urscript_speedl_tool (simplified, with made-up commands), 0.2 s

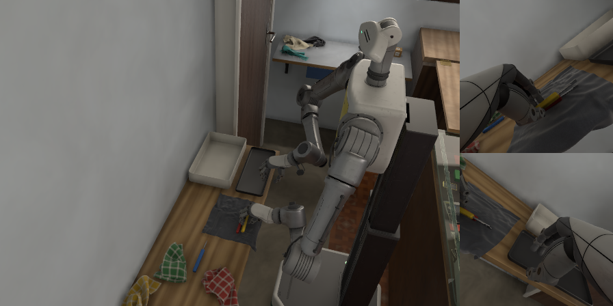R 192 1289 1296, -17 99 5, -94 -17 28, 34, tips 15 26 134, 25 76 135, 7 76 135, -11 76 131. L 84 1336 1104, -48 86 16, 81 50 -30, 7, tips 16 -38 134, 25 -62 135, 6 -61 135, -11 -59 131. Base. Camera 1371, 1 66 75, 100 -1 0

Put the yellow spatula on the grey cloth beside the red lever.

right: speedl(in_tool([0.000, 0.000, 0.000, 0.00, 0.00, 0.00]), a=5)
right: rq_move(172)
right: set_thumb([0.000, 0.000, 0.000])
right: set_index([0.000, 0.000, 0.000])
right: set_middle([0.000, 0.000, 0.000])
right: set_ring([0.000, 0.000, 0.000])
left: speedl(in_tool([-0.003, 0.008, 0.033, -0.01, -0.09, 0.02]), a=5)
left: rq_move(255)
left: set_thumb([0.000, 0.000, 0.000])
left: set_index([0.000, 0.000, 0.000])
left: set_middle([0.000, 0.000, 0.000])
left: set_ring([0.000, 0.000, 0.000])
set_base([0.000, 0.000, 0.00])
